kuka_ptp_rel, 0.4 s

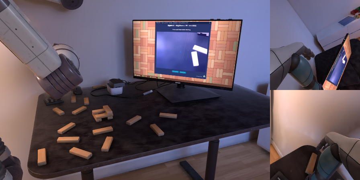R joints 40 3 -78 92 49 -63 -27, 322 334 30, 0 -1 -100, -24 97 -1, 66, tips 21 -1 153, 22 117 155, 9 54 93. L joints 81 13 -38 83 32 -106 36, 814 33 599, 0 0 -100, -100 0 0, 119, tips 21 14 152, 30 -130 154, 6 -130 154. Torso joints 567. Camera 142 -918 424, 47 82 -32, 86 -50 -1

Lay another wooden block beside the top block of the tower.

R: PTP_REL {A1 -0.03, A2 -0.18, A3 -0.05, A4 -0.21, A5 -0.08, A6 0.05, A7 0.01}
R: GRIP(61.9)
R: SET_thumb({thumb_x -0.2, thumb_y 6.1, thumb_z 1.0})
R: SET_index({index_x 0.1, index_y -3.7, index_z 0.1})
